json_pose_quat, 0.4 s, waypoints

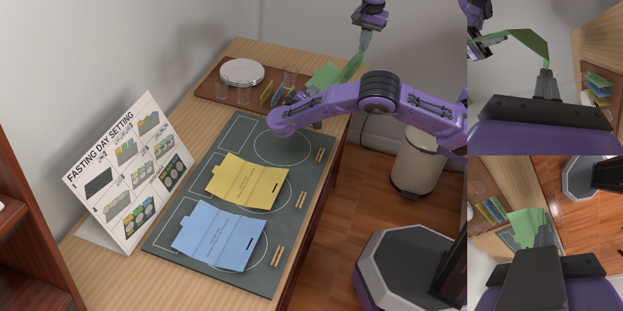R 460 8 347, 0 -1 -100, -100 0 0, 0. L 545 171 232, 1 -100 -4, 41 4 -91, 0. Base. Camera 79 1317 1094, 41 -60 -69, -83 -56 0
{"right": {"position": [0.460, 0.008, 0.347], "rotation": [0.002, 0.708, -0.707, 0.002], "gripper": 0.000}, "left": {"position": [0.545, 0.171, 0.232], "rotation": [0.149, 0.149, 0.704, -0.678], "gripper": 0.000}, "base": [0.000, 0.000, 0.000]}

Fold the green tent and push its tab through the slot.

{"right": {"rotation": [0.003, 0.707, -0.708, 0.004]}, "left": {"position": [0.536, 0.170, 0.273], "rotation": [0.414, 0.426, 0.581, -0.557]}}
